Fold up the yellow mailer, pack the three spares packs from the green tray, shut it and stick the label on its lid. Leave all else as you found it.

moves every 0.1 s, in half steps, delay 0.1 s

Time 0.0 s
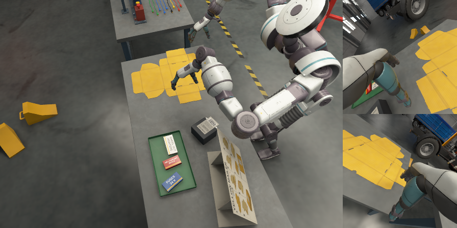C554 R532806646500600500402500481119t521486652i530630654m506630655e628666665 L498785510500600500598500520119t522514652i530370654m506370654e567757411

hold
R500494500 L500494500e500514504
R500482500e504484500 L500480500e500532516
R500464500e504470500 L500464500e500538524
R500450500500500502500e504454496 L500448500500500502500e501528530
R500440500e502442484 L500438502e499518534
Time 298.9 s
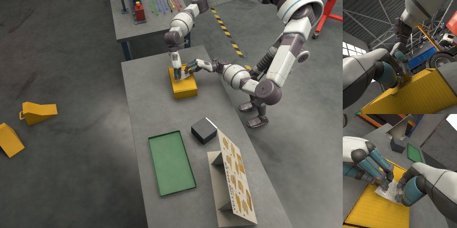C554 R486814561500600500502500400022t520537653i529579654m506580654e533759686 L503811563414550486549587508000t521450652i533432654m509433653e613774474

Ri501500501 Lt500499500i500501500m500501500
Rt502499501 Lt500501500i500499500m500499500
hold
Rt502498500 Lt500501500i500498500m500499500
Lt500501500m500498500
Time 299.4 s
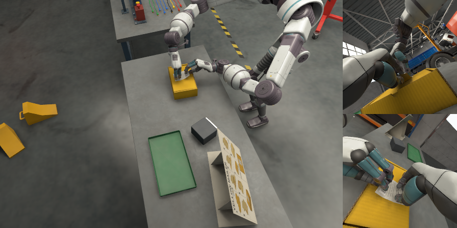C554 R486814561500600500502500400021t521537653i530579655m506580654e533759686 L503811563414550487549587508000t521451653i533431654m509432653e613774474

R502512502 Lt500503500i500497500m500496500
Ri500501500 Lt500509500i500493500m500493500
R502512502 Lt500513500i500491501m500492501
Lt500513500m500494501
Ri500501500 Lt500509500m500496501
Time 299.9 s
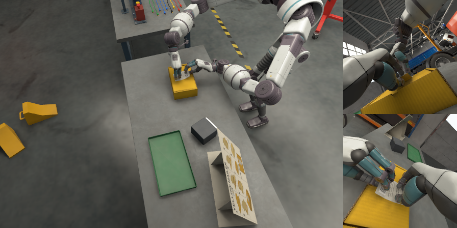C554 R486814561500600500502500400022t521537653i530579655m506580654e533760686 L503811563414550486549587508017t522461653i533423655m509424654e613774474

Lt499508500
Rt502498501
Rt502499501 Lt499507501
L502504500
Ri500501500 L502502500
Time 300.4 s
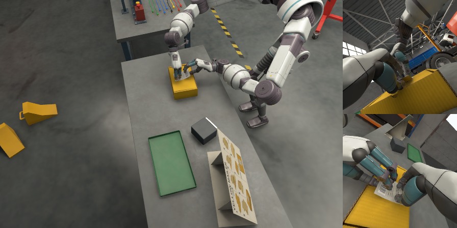C554 R486814561500600500502500400022t522537653i530579654m506580654e533760686 L503810563414550486549587508023t522464652i533421655m509421654e613774474

Lt499505502
Rt501498501i499501500
L500502500
Ri500499500 L500502500
Lt499504501
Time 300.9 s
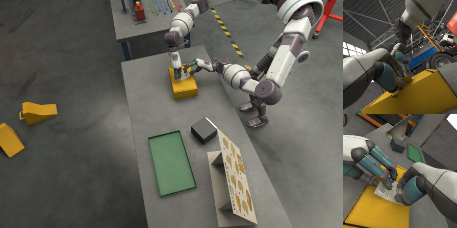C554 R486814561500600501502501400022t522537654i529580654m506580654e533759686 L503810563414550486549587508024t521465653i533421655m509421654e613774474

L500502500
Lt499503501
Rt501497500 L500500500t500502501
L502500500
L512500500t500501500
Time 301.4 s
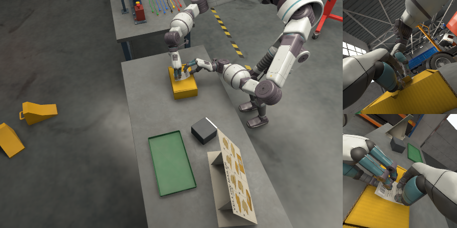C554 R486814561500600501502501400022t522537654i530579654m506580654e533759686 L503810563414550486549587508024t521465654i533421655m509421654e613774474

L524500502e506498494
L532500505t500500499e508498494
Rt497498500 L534498507t499500499e510500494
Rt495499500i500501500 L536498507t499499499e514504494
Rt494499500 L536498503t500498500e516502492
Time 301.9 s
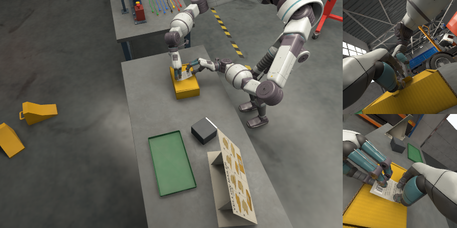C554 R486814561500600500502500400022t526536653i530579654m506579654e533760686 L509810564414550487549587508024t522465654i533421655m509421654e615774472

Rt495499500 L538500485500502496500e530488479
Rt497504499i500497500m500499500 L543498467500506494500e547472463
Rt498508498i500494499m500498499 L547498455502506492500e559464453
Rt499510497i500493498m500497499 L547498449502508492500e565460453
Rt499508498 L541496427502510492500e583438442
